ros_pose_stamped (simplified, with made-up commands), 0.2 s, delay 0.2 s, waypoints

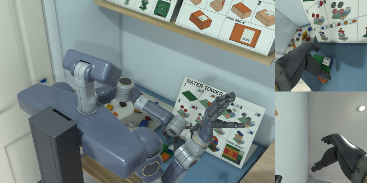R 294 -416 529, 53 -74 41, -13 41 90, 96, tips 15 -12 123, 21 106 124, 4 106 125, -13 107 122, -28 104 102. L 463 -83 63, -1 0 -100, -71 -70 0, 96, tips 16 11 123, 23 -105 125, 5 -101 125, -10 -40 66, -21 -39 59. Base. Camera -584 -744 1229, 62 53 -58, 65 -76 1
right_pose: {position: {x: 0.2937, y: -0.4160, z: 0.5294}, orientation: {x: 0.503, y: 0.198, z: 0.205, w: 0.816}}
right_gripper: {position: 0.0960}
right_thumb: {thumb_x: 0.0150, thumb_y: -0.0121, thumb_z: 0.1231}
right_index: {index_x: 0.0211, index_y: 0.1057, index_z: 0.1242}
right_middle: {middle_x: 0.0039, middle_y: 0.1063, middle_z: 0.1253}
right_ring: {ring_x: -0.0125, ring_y: 0.1067, ring_z: 0.1216}
right_little: {little_x: -0.0282, little_y: 0.1044, little_z: 0.1022}
left_pose: {position: {x: 0.4629, y: -0.0835, z: 0.0630}, orientation: {x: -0.922, y: 0.387, z: 0.003, w: 0.001}}
left_gripper: {position: 0.0960}
left_thumb: {thumb_x: 0.0158, thumb_y: 0.0114, thumb_z: 0.1231}
left_index: {index_x: 0.0233, index_y: -0.1046, index_z: 0.1247}
left_middle: {middle_x: 0.0051, middle_y: -0.1013, middle_z: 0.1252}
left_ring: {ring_x: -0.0096, ring_y: -0.0405, ring_z: 0.0661}
left_little: {little_x: -0.0214, little_y: -0.0389, little_z: 0.0593}
base: {forward: 0.0000, left: 0.0000, turn_left: 0.000}

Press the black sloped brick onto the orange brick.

right_pose: {position: {x: 0.2937, y: -0.4159, z: 0.5294}, orientation: {x: 0.506, y: 0.200, z: 0.203, w: 0.814}}
right_thumb: {thumb_x: 0.0149, thumb_y: -0.0120, thumb_z: 0.1231}
right_index: {index_x: 0.0211, index_y: 0.1056, index_z: 0.1243}
right_ring: {ring_x: -0.0126, ring_y: 0.1067, ring_z: 0.1216}
left_pose: {position: {x: 0.4633, y: -0.0833, z: 0.0662}, orientation: {x: -0.922, y: 0.387, z: 0.001, w: 0.000}}
left_thumb: {thumb_x: 0.0155, thumb_y: 0.0113, thumb_z: 0.1235}
left_index: {index_x: 0.0237, index_y: -0.1035, index_z: 0.1249}
left_middle: {middle_x: 0.0063, middle_y: -0.1040, middle_z: 0.1248}
left_ring: {ring_x: -0.0096, ring_y: -0.0402, ring_z: 0.0653}
left_little: {little_x: -0.0212, little_y: -0.0388, little_z: 0.0594}
base: {forward: 0.0000, left: -0.0001, turn_left: 0.000}
